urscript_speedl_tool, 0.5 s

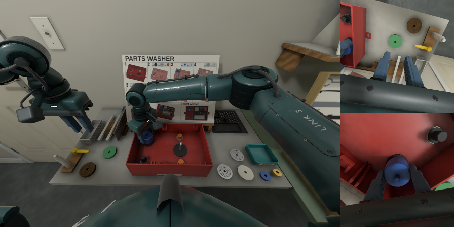R -101 405 303, -1 100 -1, -51 -1 -86, 47. L -273 275 237, 0 100 1, -100 0 2, 29. Base. Head 0 42. Camera 477, 0 67 74, 100 0 0

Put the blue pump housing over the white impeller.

speedl(in_tool([0.000, -0.001, 0.028, 0.00, 0.00, 0.00]), a=5) # right
rq_move(169) # right
speedl(in_tool([0.000, 0.000, 0.000, 0.00, 0.00, 0.00]), a=5) # left
rq_move(189) # left
set_base([0.000, 0.000, 0.000])
set_head([0.00, 0.00])
